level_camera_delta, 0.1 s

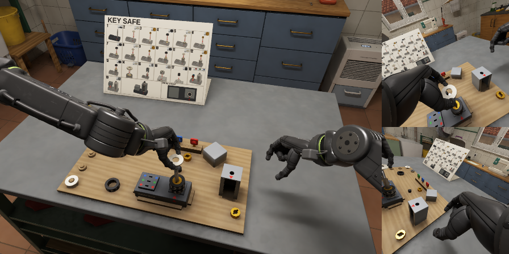R 197 497 390, -40 91 -8, -19 0 98, 30, tips 13 10 105, 12 68 105, 6 37 62, -8 33 55, -18 33 50. L -41 470 392, 36 93 -9, -24 0 -97, 19, tips 13 -17 104, 13 -59 105, 5 -38 53, -9 -35 47, -18 -35 43. Base. Camera 638, 0 69 73, 100 1 0

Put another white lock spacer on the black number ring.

R500500500500500500501t500500500i500500500m500500500r500500500l500500499 L499505500499500500485t501488497i501511497m500500500r500500500l500500500 B500500500
